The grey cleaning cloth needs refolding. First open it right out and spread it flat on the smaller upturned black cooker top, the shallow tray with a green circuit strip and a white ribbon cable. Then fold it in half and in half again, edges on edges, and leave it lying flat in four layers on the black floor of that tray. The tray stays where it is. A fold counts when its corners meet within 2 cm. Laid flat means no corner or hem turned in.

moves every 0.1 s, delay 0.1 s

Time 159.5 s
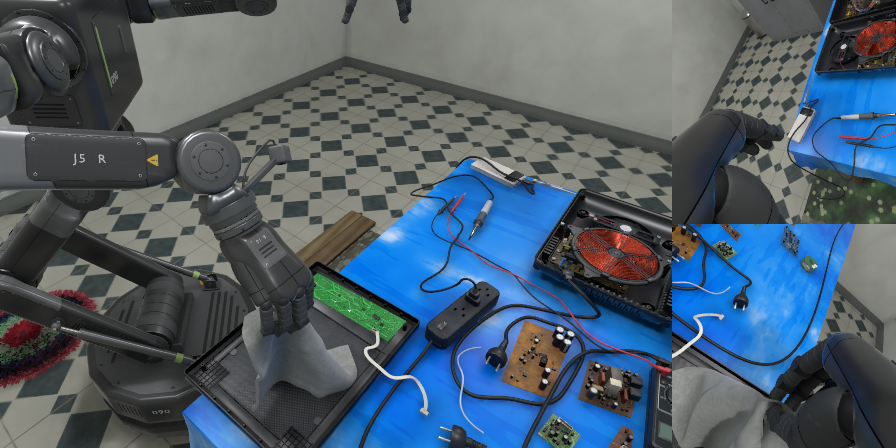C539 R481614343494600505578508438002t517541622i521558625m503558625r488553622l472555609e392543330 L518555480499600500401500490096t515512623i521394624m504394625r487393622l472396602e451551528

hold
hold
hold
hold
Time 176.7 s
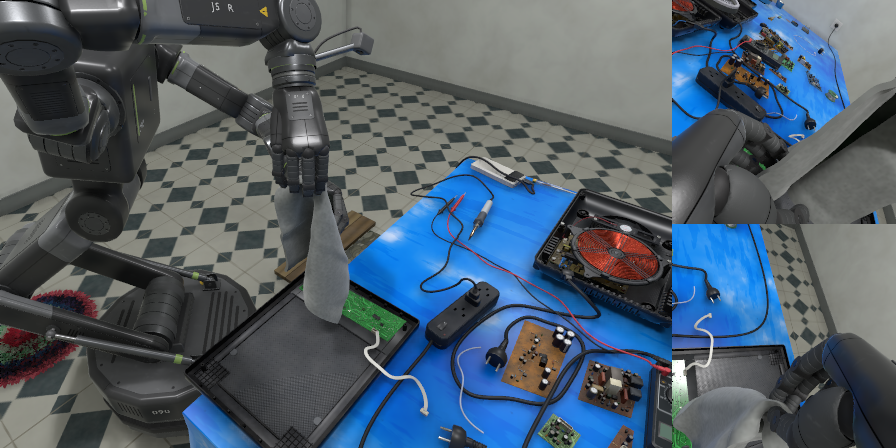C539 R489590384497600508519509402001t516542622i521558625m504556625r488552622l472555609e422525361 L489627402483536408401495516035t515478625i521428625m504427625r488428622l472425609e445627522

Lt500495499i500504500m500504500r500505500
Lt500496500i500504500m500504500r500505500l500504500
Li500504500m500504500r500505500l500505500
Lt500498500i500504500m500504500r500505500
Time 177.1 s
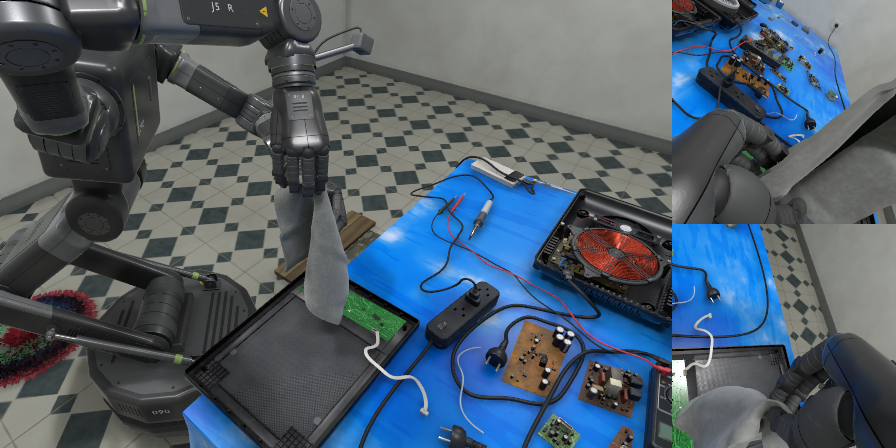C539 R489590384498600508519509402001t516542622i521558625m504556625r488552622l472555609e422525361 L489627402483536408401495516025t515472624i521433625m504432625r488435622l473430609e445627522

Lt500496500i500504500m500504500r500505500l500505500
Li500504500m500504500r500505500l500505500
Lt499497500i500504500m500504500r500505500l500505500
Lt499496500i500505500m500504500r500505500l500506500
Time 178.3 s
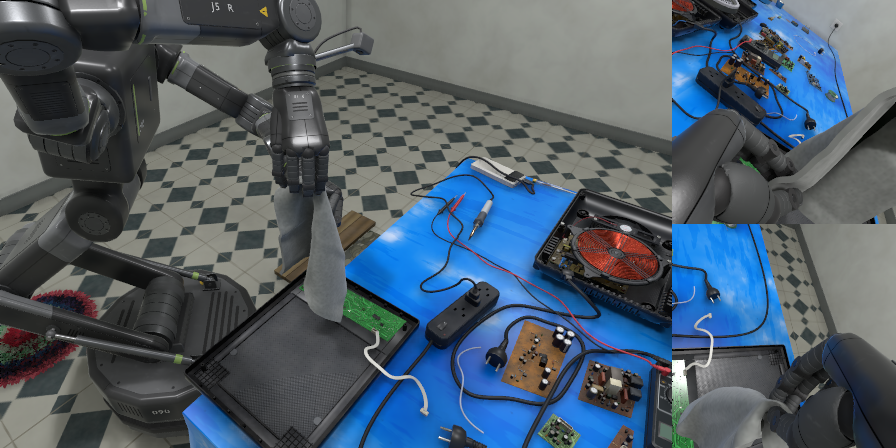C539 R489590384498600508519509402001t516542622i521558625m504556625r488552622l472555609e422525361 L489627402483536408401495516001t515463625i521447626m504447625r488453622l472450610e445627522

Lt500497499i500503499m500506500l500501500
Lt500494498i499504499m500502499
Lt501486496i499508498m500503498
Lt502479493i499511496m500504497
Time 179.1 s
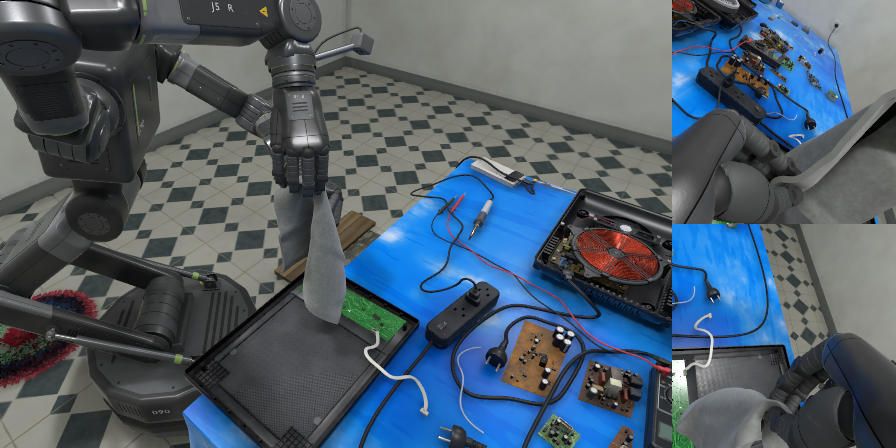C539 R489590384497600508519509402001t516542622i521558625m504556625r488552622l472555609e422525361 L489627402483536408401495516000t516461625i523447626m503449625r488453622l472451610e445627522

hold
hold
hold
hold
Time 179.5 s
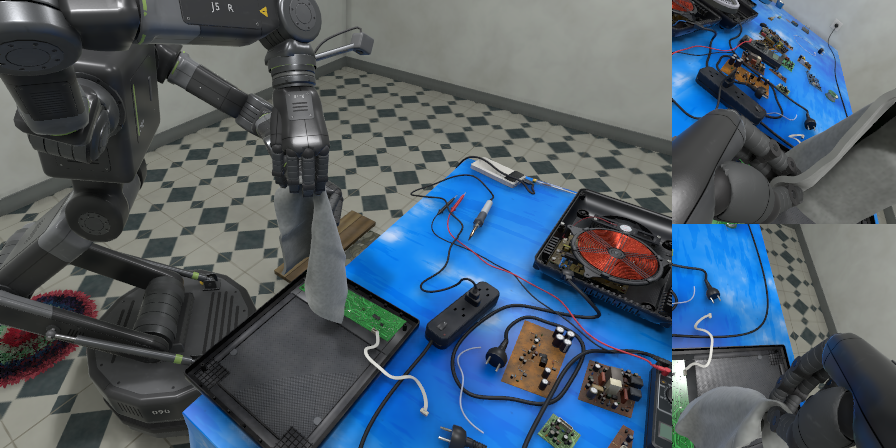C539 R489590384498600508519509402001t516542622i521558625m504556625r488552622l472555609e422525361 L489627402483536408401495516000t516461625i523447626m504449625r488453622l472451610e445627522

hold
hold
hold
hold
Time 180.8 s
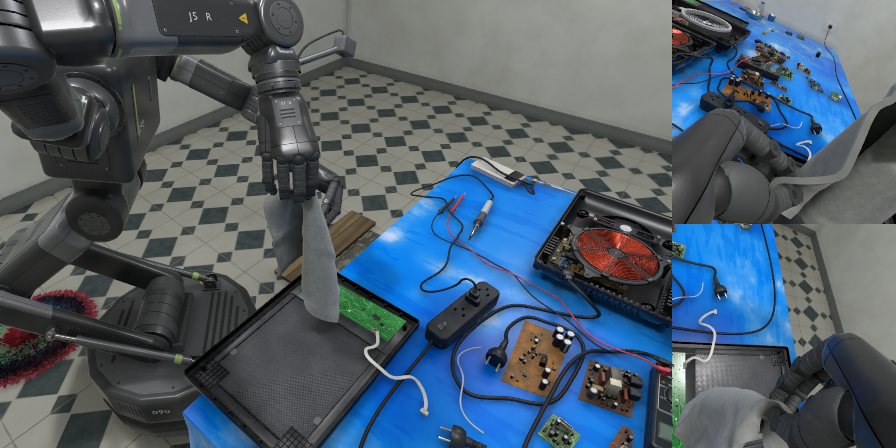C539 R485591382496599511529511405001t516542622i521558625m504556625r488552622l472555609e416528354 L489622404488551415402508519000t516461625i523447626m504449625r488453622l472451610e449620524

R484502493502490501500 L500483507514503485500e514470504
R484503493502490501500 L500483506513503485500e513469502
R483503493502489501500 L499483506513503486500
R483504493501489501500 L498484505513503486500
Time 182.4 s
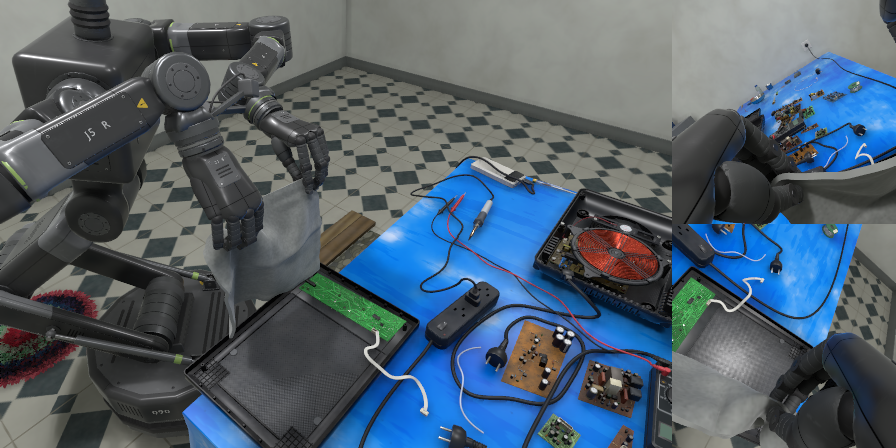C539 R461605373483597515572523435000t517541622i521558625m504555625r488552622l472555609e392566331 L486605406532587462430549552000t517461625i523447626m504450625r488453622l472451610e459575517

Rm500497499
R499499501i500490497l501499500 L500499501t500479492
R500499501500500500500 L501499501500500500500
Rr500499500
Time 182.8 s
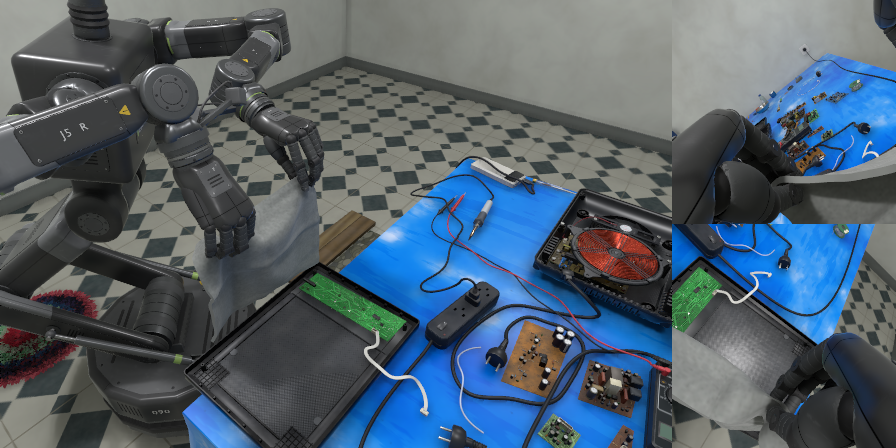C539 R458607372482597515575524438000t518542622i521558625m504555625r488552622l472554609e386561332 L485603405538587467435550557000t517461625i523447626m504450625r488453622l472451610e459572515

Rt499512496
hold
Rm500496498
Ri499489496r500499500l500499500
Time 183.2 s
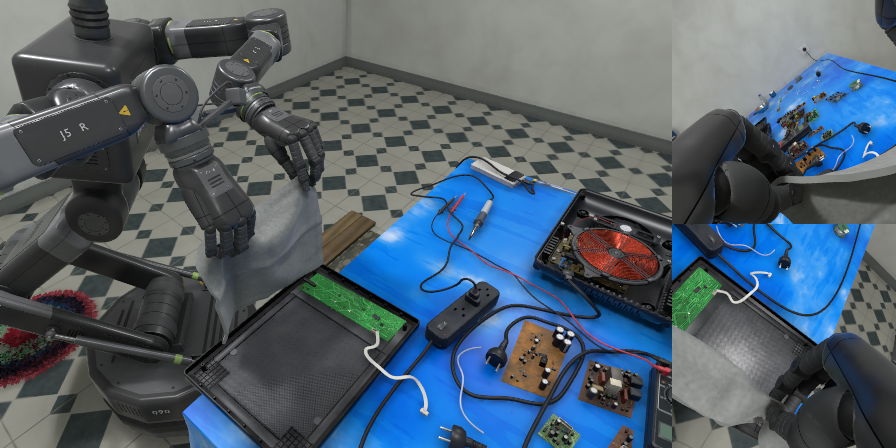C539 R458607372482597516575524438000t518542623i521558626m504555625r488551622l473554609e385561332 L485603405538587467435550557000t517461625i523447626m504450625r488453622l472451610e459572515

Rt499512495
hold
hold
hold
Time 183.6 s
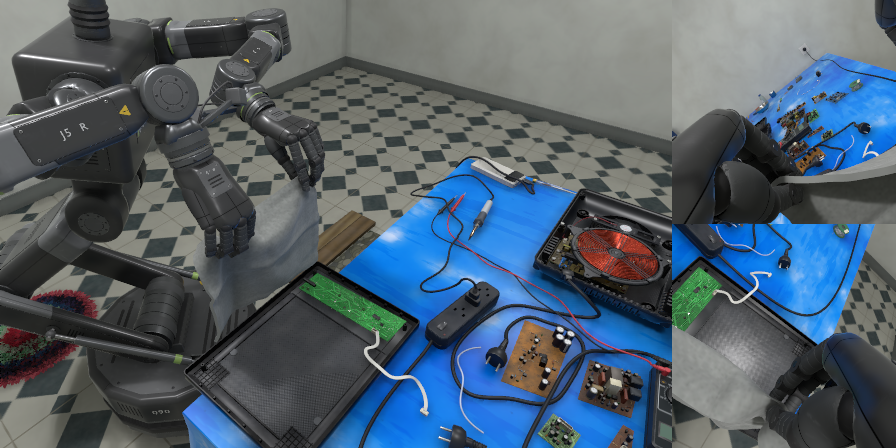C539 R458607372482597516575524438000t518542623i521558626m504555625r488551622l473553609e385561332 L485603405538587467435550557000t517461625i523447626m504450625r488453622l472451610e459572515

hold
hold
hold
hold
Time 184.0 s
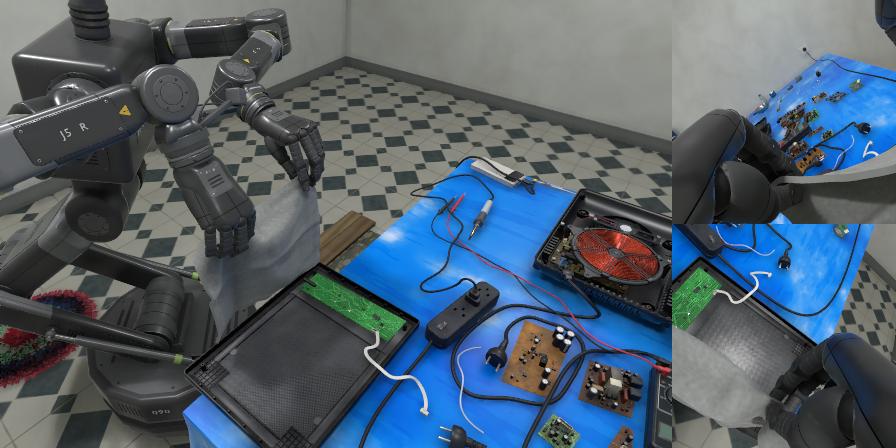C539 R458607372482597516575524438000t518542623i521558626m504555625r488550622l473553609e385561332 L485603405538587467435550557000t517461625i523447626m504450625r488453622l472451610e459572515

hold
hold
hold
hold
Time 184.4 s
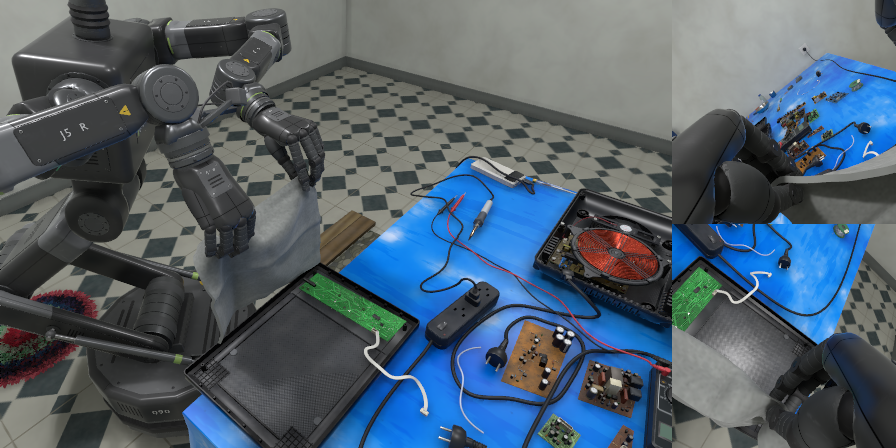C539 R458607372482597516575524438000t518542623i521558626m504555625r488550622l473553609e385561332 L485603405538587467434550557000t517461625i523447626m504450625r488453622l472451610e459572515

hold
hold
hold
hold
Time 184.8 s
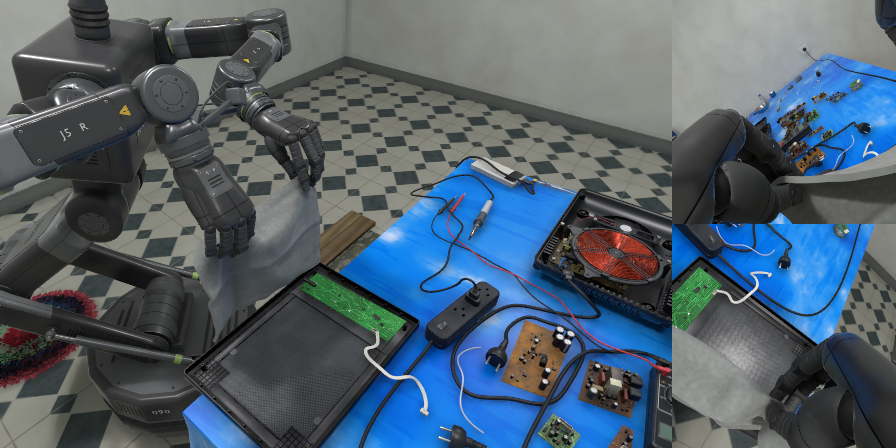C539 R458607372482597516575524438000t518542623i521558626m504555625r488550622l473553609e385561332 L485603405538587467434550557000t517461625i523447626m504450625r488453622l472451610e459572515

hold
hold
hold
hold
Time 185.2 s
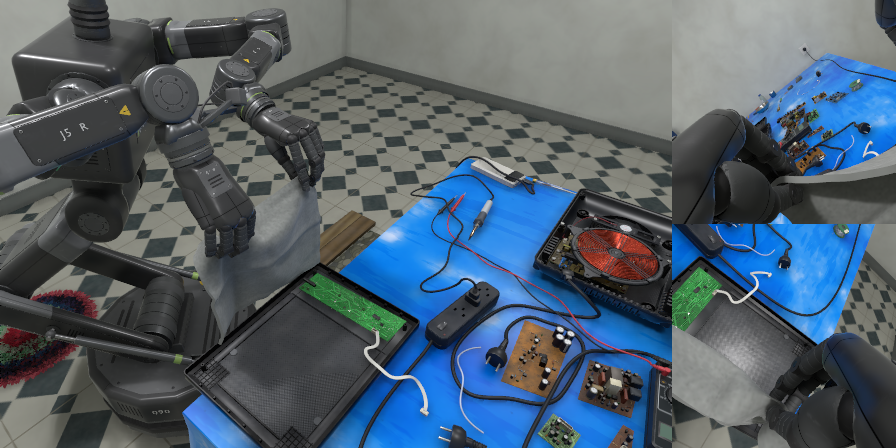C539 R458607372482597516575524438000t518542623i521558626m504555625r488550622l473553609e385561332 L485603405538587467434550557000t517461625i523447626m504450625r488453622l472451610e459572515

hold
hold
hold
hold
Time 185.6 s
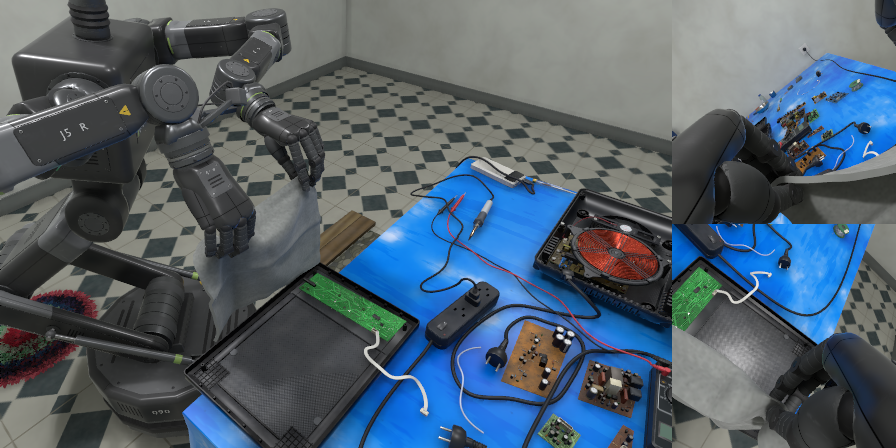C539 R458607372482597516575524438000t518542623i521558626m504555625r488550622l473553609e385561332 L485603405538587467434550557000t517461625i523447626m504450625r488453622l472451610e459572515

hold
hold
hold
R497509502 L496507502499501499500
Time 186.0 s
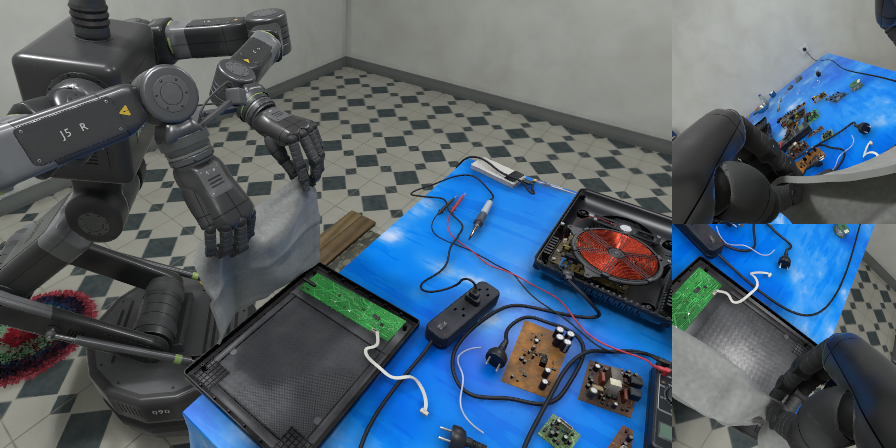C539 R458607372482597516575524438000t518542623i521558626m504555625r488550622l473553609e385561332 L485603405538587467434550557000t517461625i523447626m504450625r488453622l472451610e459572515

R495519501500499500500 L494516502499503498500
R497524499 L497521500499504498500
R502520495499499499500 L502518497499504498500
R508517491 L508514492498504499500e500518496
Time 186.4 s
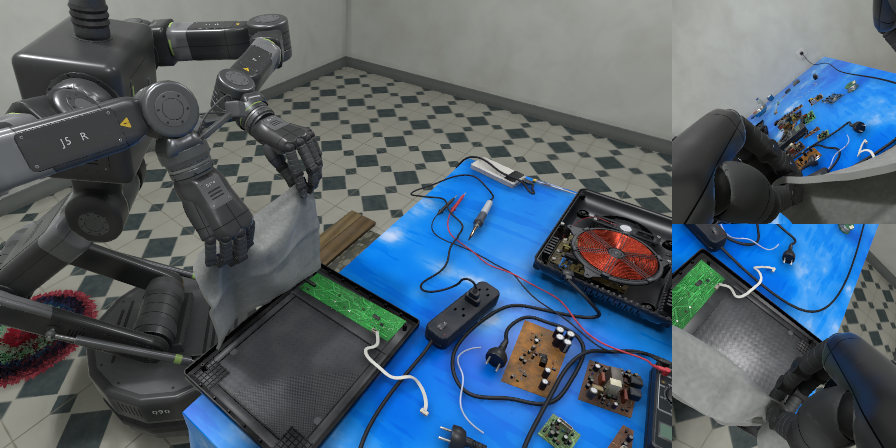C539 R457613372481597516576524439000t518542623i521558626m504555625r488550622l473553609e383560332 L484608405538586466437552558000t517461625i523446627m504450625r488453622l472451610e459576516

R512514488498500499500 L512512489498503499500e499523493
R515512487498501498500 L516511487498503499500e499522491
R516512487 L517512487498503498500
R517514486498500498500 L518514487498504497500
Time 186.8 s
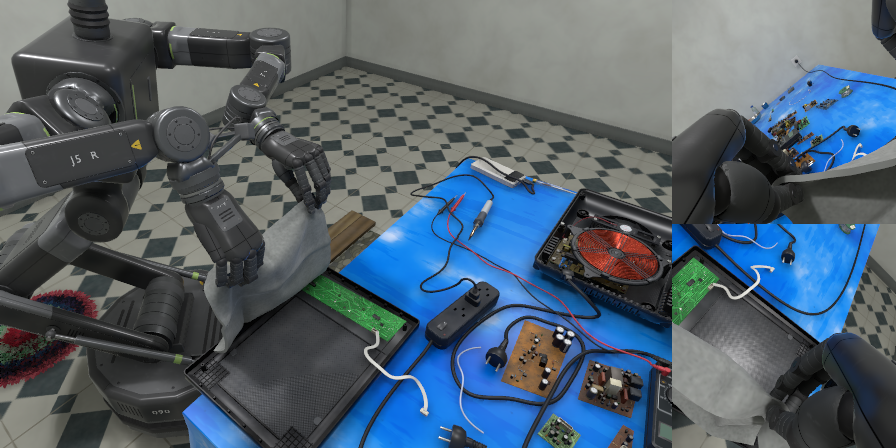C539 R462619368483598514576522439000t518542623i521558626m504555625r488550622l473553609e385560332 L488613401538585462440553560000t517461625i523446627m504450625r488453622l472451610e459584514

R518515485498500498500 L517516486497505497500
R518517484498500497500 L518518485497505497500e495523488
R517517485 L517517486497505498500e494527488
R511511491499500498500 L511511491
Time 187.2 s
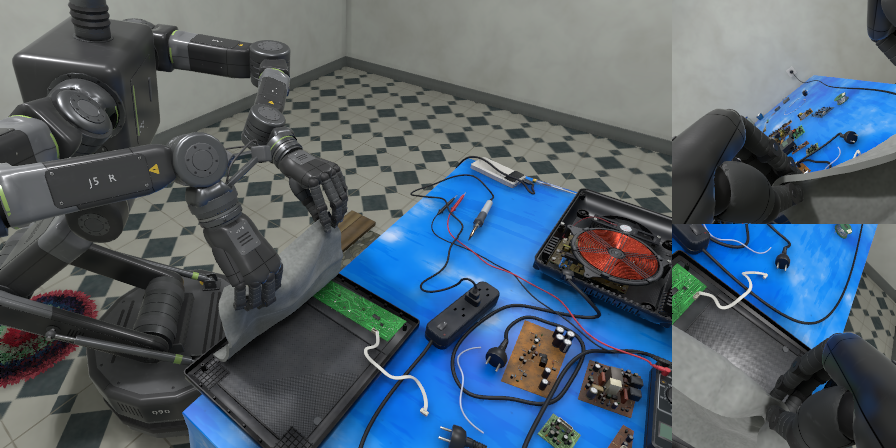C539 R469625362485598512576519438000t518542623i521558626m504555625r488550622l473553609e388563331 L495619395538582458446557562000t517460625i523446627m504450625r488453622l472451610e458590510

L505504497499501499500
R500499501
hold
hold
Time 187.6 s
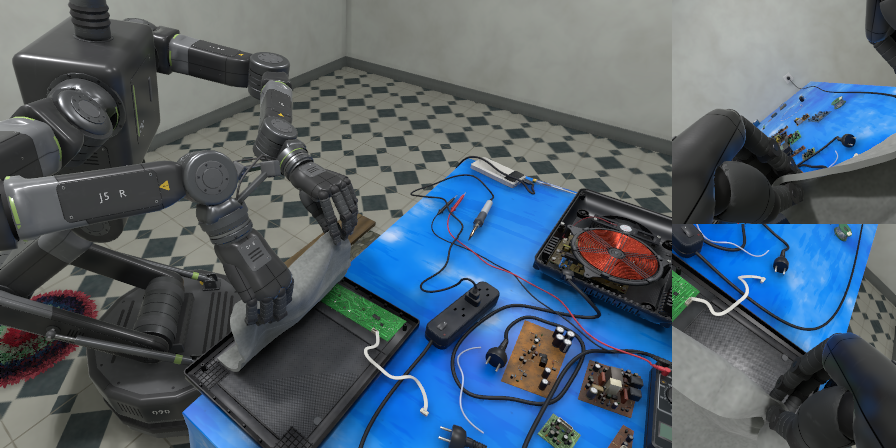C539 R472628359487598511576518438000t518542623i521558626m504555625r488550622l473553609e390564331 L498622392538581455448559562000t517460625i523446627m504450625r488453622l472451610e457595508

L499499501
hold
R500498501
R500498501
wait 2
R507502495499500499500 L507502495498503499500e497510494
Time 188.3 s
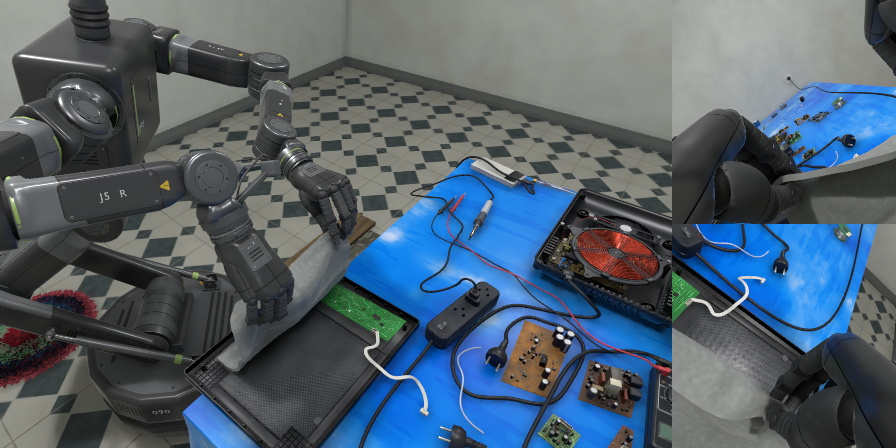C539 R472628359487598511576517438000t518542623i521558626m504555625r488550622l473553609e390565331 L498622392538581455448559562000t517460625i523446627m504450625r488453622l472451610e457595508

R514506489498500498500 L515506490496505498500e494518488
R518513486497500498500 L520514487496505497500
R517519487497500498500 L519519488497504497500
R514524489497500497500 L515524489497504498500
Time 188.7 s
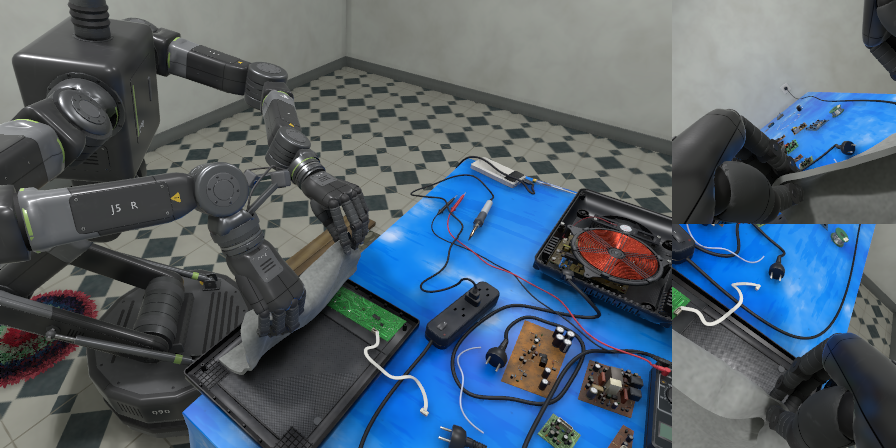C539 R477632355489599509577514438000t518542623i521558626m504555625r488550622l473553609e393567331 L504626388538578450453562562000t517460625i523446627m504450625r488453622l472451610e455600505

R511525491 L511526492498503499500
R505524496498500497500 L504525497500501500500
R499522501 L498523502503498502500
R493520506498500498500 L492521506505495503500
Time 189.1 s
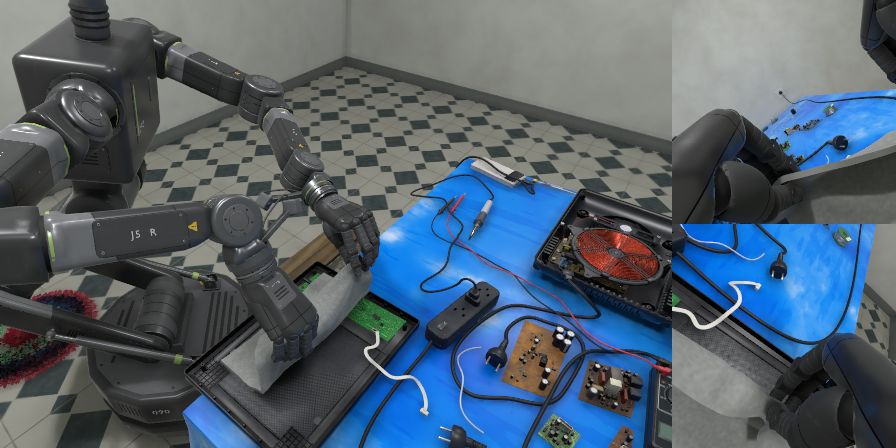C539 R481642352491599506577511437000t518542623i521558626m504555625r488550622l473553609e396572330 L508636385536578448455563563000t517460625i523446627m504450625r488453622l472451610e452606500

R490518509499500498500 L488520509506494504500
R488516511499500498500 L485518511506493505500
R487514511499500498500 L485516513506493506500
R487512511 L484514512506493506500
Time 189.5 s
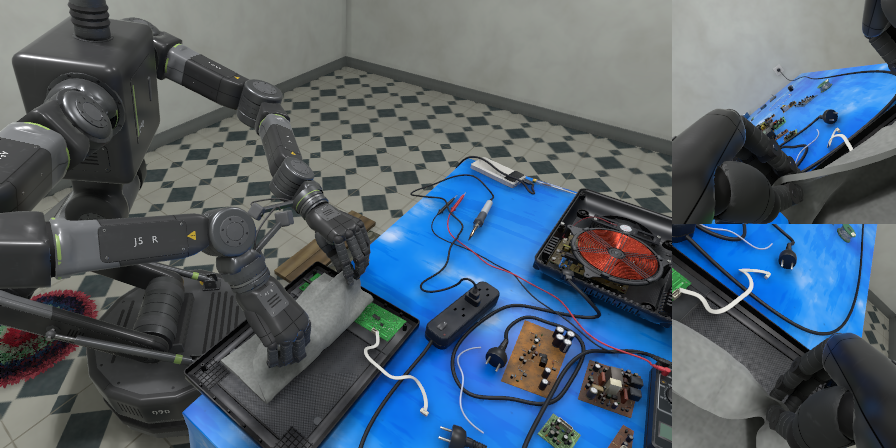C539 R478649355494600505577508437000t518542623i521558626m504555625r488550622l473553609e396572330 L504644389536583457447556564000t517460625i523446627m504450625r488453622l472451610e451609501

R487511511499500499500 L485513512506493505500e501499502
R488510510 L486512511506494505500e501499501
R489509509499500499500 L488511510505495504500
R490508508 L489510509505495505500
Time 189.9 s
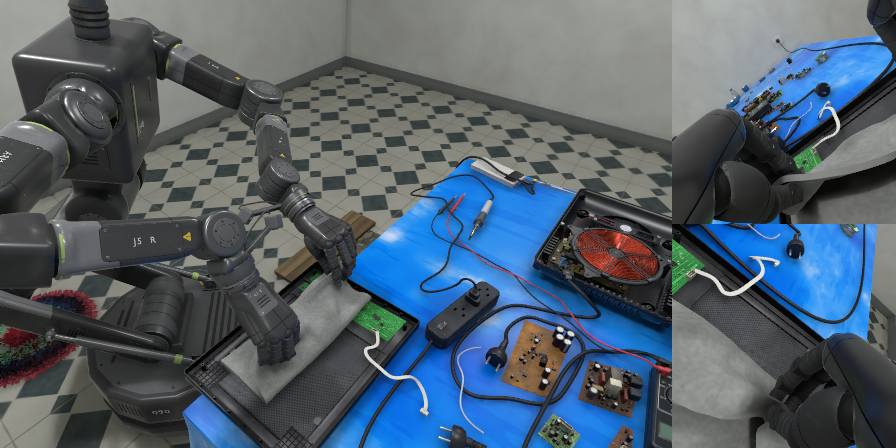C539 R474654358495600504577507437000t518542623i521558626m504555625r488550622l473553609e396572330 L498649393533588467438547563000t517460625i523446627m504450625r488453622l472451610e451610503

R491506507499500499500 L489509508504496504500e497506499
R494503505 L492505506503497503500e497506498
hold
L499499501
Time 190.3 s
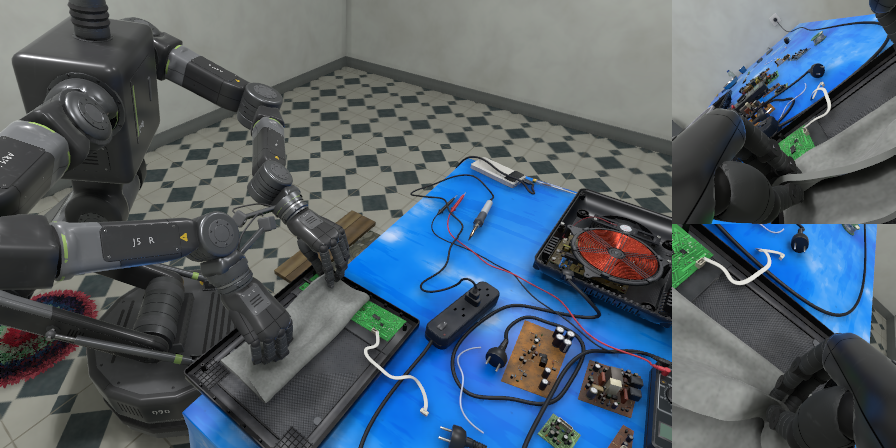C539 R471656360496600503578505437000t518542623i521558626m504555625r488550622l473553609e397572330 L495653396530591472433541561000t517460625i523446627m504450625r488453622l472451610e451612503

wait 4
L499498500
hold
hold
hold
R497501502 L497500503501499501500
R496502503499500499500 L494502505502498502500
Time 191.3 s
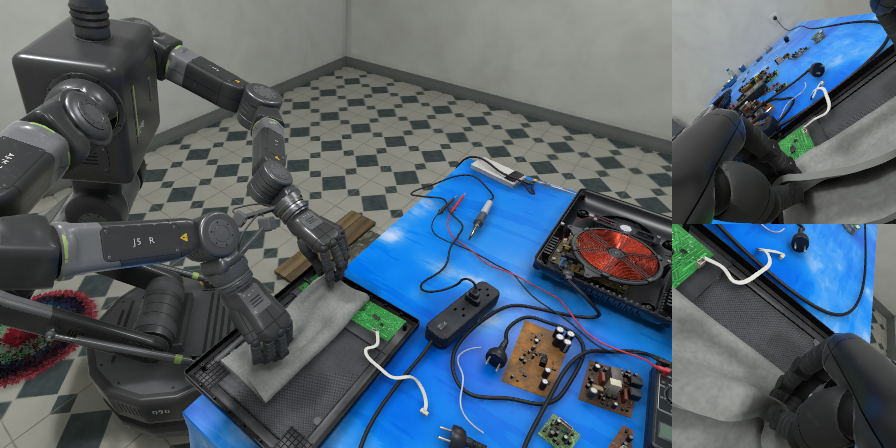C539 R471656360496600503577505437000t518542623i521558626m504555625r488550622l473553609e397573330 L495653396530591472432541561000t517460625i523446627m504450625r488453622l472451610e450613503

R494503504499500498500 L493503506502497502500
R495503505 L493504506502497502500
R494503504499500498500 L493503506502498502500
R495503504 L493503506503498503500
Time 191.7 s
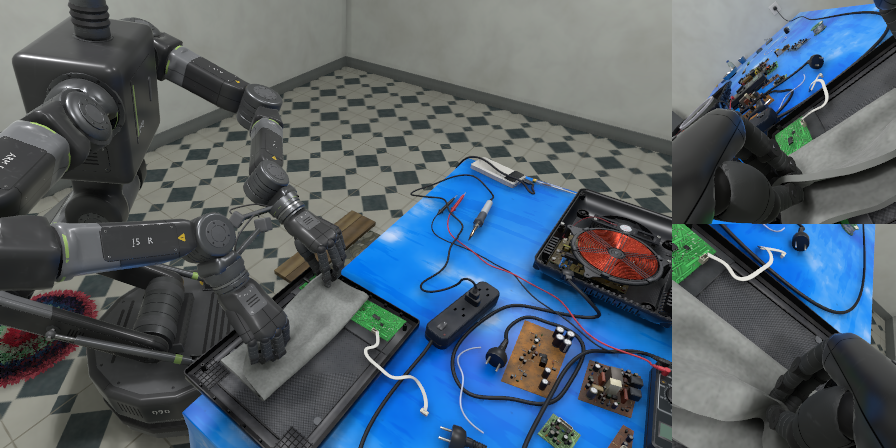C539 R470657361497600502578503437000t518542623i521558626m504555625r488550622l473553609e397573330 L493654398529593475430538560000t517460625i523446627m504450625r488453622l472451610e450613503

R496502503499500499500
L498500502501499501500
hold
hold
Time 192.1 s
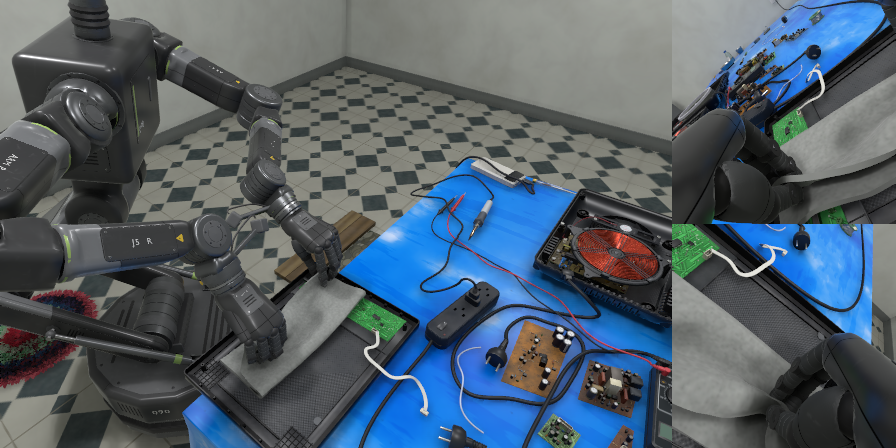C539 R468659362499600501578502437000t518542623i521558626m504555625r488550622l473553609e397573330 L492656399527594478427534560000t517460625i523446627m504450625r488453622l472451610e450613503

hold
Rt499509497i500490497m500497499r500502500l499501501 L498498502t500482493i497511496m500503498r500498500l500498500
R498499501t498499499i500498498m500503499r499508501l499508501 L497498502t499495497i498501499m500494500r500493500l499491501
R498498502t498488501i500506499m500510500r500510500l499514500 L497498503t499509499i499490500m500489500r500483500l499482500
R497498502t497485501i500509499m500511500r500513500l500511500 L496498503t499514499i500486499m500484500r500481500l500481500
